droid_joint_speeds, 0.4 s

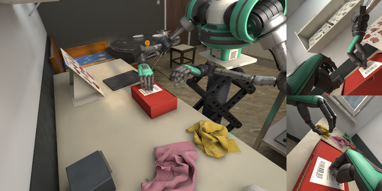R joints 48 22 -52 88 81 -66 -50, 460 58 888, 1 20 -98, -4 98 20, 0, tips 14 46 121, 23 52 126, 3 48 124, -12 51 122, -27 53 109. L joints -24 31 -43 135 87 62 -97, 351 131 942, 82 23 -53, -54 -2 -84, 31, tips 15 -24 124, 21 -70 125, 4 -70 125, -12 -71 122, -27 -73 110. Torso joints 286. Base. Camera 629 749 1298, -15 -83 -54, -97 23 -8

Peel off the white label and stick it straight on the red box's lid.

[-0.06, 0.04, -0.01, 0.05, -0.02, 0.04, -0.01, 1.00, 0.000, 0.000, 0.000, 0.000, 0.000, 0.000, 0.000, 0.000, 0.000, 0.000, 0.000, 0.000, 0.000, 0.000, 0.000, 0.00, 0.00, 0.00, 0.00, 0.00, 0.00, 0.00, 0.68, 0.000, 0.000, 0.000, 0.000, 0.000, 0.000, 0.000, 0.000, 0.000, 0.000, 0.000, 0.000, 0.000, 0.000, 0.000, 0.000, 0.000, 0.000, 0.000]
